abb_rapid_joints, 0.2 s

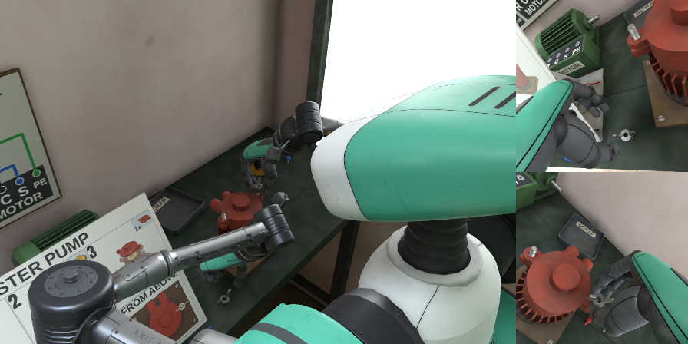R joints 66 56 -53 122 -126 81 -136, 505 -155 947, 0 0 -100, 97 23 0, 12, tips 16 30 123, 24 57 126, 6 57 125, -10 42 56, -22 41 51. L joints 97 25 -102 124 51 -102 125, 410 30 864, 1 -1 -100, -89 -45 -1, 45, tips 15 -17 124, 24 -77 126, 6 -77 125, -10 -40 66, -21 -39 60. Torso joints 219. Base. Camera -48 386 1584, 57 -55 -61, -69 -72 2
T_ROB_R: MoveAbsJ [66.5,55.7,-52.8,122.3,-126.4,80.6,-136.2], vmax, fine, tool0;
T_ROB_R: g_MoveTo 11.9;
T_ROB_R: Set_thumb [15.5,30.4,123.0];
T_ROB_R: Set_index [23.9,57.2,125.9];
T_ROB_R: Set_middle [5.6,57.3,124.9];
T_ROB_R: Set_ring [-10.4,42.2,56.2];
T_ROB_R: Set_little [-21.9,41.4,51.3];
T_ROB_L: MoveAbsJ [97.2,25.4,-102.4,123.7,50.8,-101.9,125.5], vmax, fine, tool0;
T_ROB_L: g_MoveTo 44.6;
T_ROB_L: Set_thumb [14.8,-17.1,124.4];
T_ROB_L: Set_index [23.7,-76.5,125.8];
T_ROB_L: Set_middle [6.2,-76.8,125.4];
T_ROB_L: Set_ring [-10.2,-40.4,66.0];
T_ROB_L: Set_little [-21.2,-39.3,59.6];
Set_torso [218.7];
Set_base [0.0,0.0,0.0];

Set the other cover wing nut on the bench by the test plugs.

T_ROB_R: MoveAbsJ [68.2,56.9,-51.0,122.9,-123.4,82.4,-136.9], vmax, fine, tool0;
T_ROB_R: g_MoveTo 0.0;
T_ROB_R: Set_thumb [16.7,40.4,119.9];
T_ROB_R: Set_index [21.7,47.1,122.3];
T_ROB_R: Set_middle [6.0,51.3,122.1];
T_ROB_R: Set_ring [-10.7,42.4,55.9];
T_ROB_R: Set_little [-21.2,40.6,51.8];
T_ROB_L: MoveAbsJ [98.9,26.2,-100.8,124.6,51.8,-100.6,121.1], vmax, fine, tool0;
T_ROB_L: g_MoveTo 48.1;
T_ROB_L: Set_thumb [14.8,-15.1,124.4];
T_ROB_L: Set_index [23.7,-78.5,125.8];
T_ROB_L: Set_middle [6.2,-78.7,125.4];
T_ROB_L: Set_little [-21.6,-39.9,59.3];
